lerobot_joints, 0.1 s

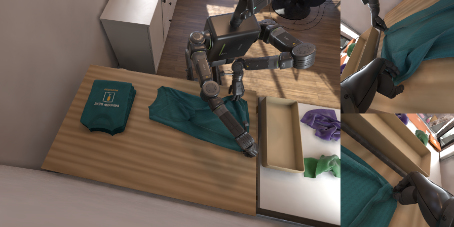R joints 92 6 -87 27 108 -67 -52, 679 -70 20, -6 -13 -99, 38 91 -14, 0, tips 14 40 124, 22 51 126, 3 49 127, -13 47 121, -27 49 109. L joints 117 3 -114 130 64 -80 131, 324 -26 34, -9 0 -100, -100 1 9, 32, tips 15 -24 124, 21 -70 125, 4 -70 125, -13 -70 122, -28 -70 109. Torso joints 209. Base. Camera 805 -544 1070, -39 8 -92, 22 97 -1
{"right_j1.pos": 91.5, "right_j2.pos": 5.8, "right_j3.pos": -87.0, "right_j4.pos": 26.9, "right_j5.pos": 107.9, "right_j6.pos": -66.7, "right_j7.pos": -51.6, "right_grip.pos": 0, "right_thumb_x.pos": 13.9, "right_thumb_y.pos": 40.5, "right_thumb_z.pos": 124.5, "right_index_x.pos": 22.0, "right_index_y.pos": 50.7, "right_index_z.pos": 125.8, "right_middle_x.pos": 2.9, "right_middle_y.pos": 49.0, "right_middle_z.pos": 126.8, "right_ring_x.pos": -12.7, "right_ring_y.pos": 46.9, "right_ring_z.pos": 121.2, "right_little_x.pos": -27.2, "right_little_y.pos": 49.0, "right_little_z.pos": 109.2, "left_j1.pos": 117.3, "left_j2.pos": 3.2, "left_j3.pos": -113.9, "left_j4.pos": 130.1, "left_j5.pos": 64.4, "left_j6.pos": -79.7, "left_j7.pos": 131.1, "left_grip.pos": 33, "left_thumb_x.pos": 15.3, "left_thumb_y.pos": -23.5, "left_thumb_z.pos": 124.0, "left_index_x.pos": 21.0, "left_index_y.pos": -70.2, "left_index_z.pos": 124.9, "left_middle_x.pos": 3.8, "left_middle_y.pos": -69.9, "left_middle_z.pos": 124.9, "left_ring_x.pos": -12.8, "left_ring_y.pos": -69.7, "left_ring_z.pos": 121.6, "left_little_x.pos": -27.9, "left_little_y.pos": -69.9, "left_little_z.pos": 109.5, "t1.pos": 209.4, "forward.pos": 0.0, "left.pos": 0.0, "turn_left.pos": 0.0}

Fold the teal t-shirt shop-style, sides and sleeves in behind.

{"right_j1.pos": 91.5, "right_j2.pos": 5.8, "right_j3.pos": -87.0, "right_j4.pos": 26.8, "right_j5.pos": 107.9, "right_j6.pos": -66.7, "right_j7.pos": -51.6, "right_grip.pos": 0, "right_thumb_x.pos": 20.0, "right_thumb_y.pos": 76.9, "right_thumb_z.pos": 104.6, "right_index_x.pos": 19.0, "right_index_y.pos": 29.8, "right_index_z.pos": 116.0, "right_middle_x.pos": 5.3, "right_middle_y.pos": 36.3, "right_middle_z.pos": 119.7, "right_ring_x.pos": -12.7, "right_ring_y.pos": 47.1, "right_ring_z.pos": 121.6, "right_little_x.pos": -27.1, "right_little_y.pos": 49.2, "right_little_z.pos": 109.2, "left_j1.pos": 117.2, "left_j2.pos": 3.0, "left_j3.pos": -113.8, "left_j4.pos": 130.5, "left_j5.pos": 64.5, "left_j6.pos": -80.0, "left_j7.pos": 131.6, "left_grip.pos": 32, "left_thumb_x.pos": 15.2, "left_thumb_y.pos": -24.1, "left_thumb_z.pos": 123.9, "left_index_x.pos": 21.1, "left_index_y.pos": -70.3, "left_index_z.pos": 124.9, "left_middle_x.pos": 3.7, "left_middle_y.pos": -69.9, "left_middle_z.pos": 125.1, "left_ring_x.pos": -12.7, "left_ring_y.pos": -69.9, "left_ring_z.pos": 121.4, "left_little_x.pos": -27.4, "left_little_y.pos": -71.8, "left_little_z.pos": 108.9, "t1.pos": 209.4, "forward.pos": -0.2, "left.pos": 0.0, "turn_left.pos": 0.0}
